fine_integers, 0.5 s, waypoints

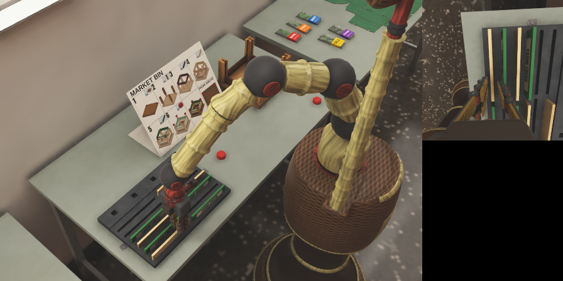R 423 442 889, 0 0 -100, 99 -17 0, 24. Base. Camera -118 1140 2306, 34 -57 -75, -86 -50 0
42293,44150,88858,-23980,-20272,51,2390,0,0,0

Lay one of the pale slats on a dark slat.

42171,44147,86741,-23980,-20271,43,2390,5,3,0
